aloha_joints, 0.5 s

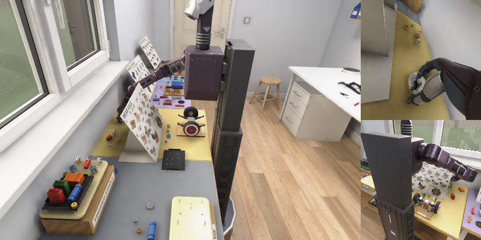R joints 49 49 -79 72 102 -35 -52, 509 -217 13, 0 0 -100, 56 83 0, 64, tips 12 1 105, 20 78 105, 5 77 105, -8 33 55, -18 33 50. Torso joints 698. Base. Camera 100 983 734, 3 -86 -50, -100 -6 3
[0.862, 0.848, -1.371, 1.252, 1.776, -0.607, -0.913, 0.79, 0.012, 0.001, 0.105, 0.020, 0.078, 0.105, 0.005, 0.077, 0.105, -0.008, 0.033, 0.055, -0.018, 0.033, 0.050, 0.698, 0.000, 0.000, 0.000]

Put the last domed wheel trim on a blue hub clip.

[0.863, 0.848, -1.372, 1.253, 1.773, -0.606, -0.911, 0.60, 0.012, 0.008, 0.105, 0.020, 0.069, 0.105, 0.005, 0.068, 0.105, -0.008, 0.033, 0.055, -0.018, 0.033, 0.050, 0.698, 0.000, 0.000, 0.000]
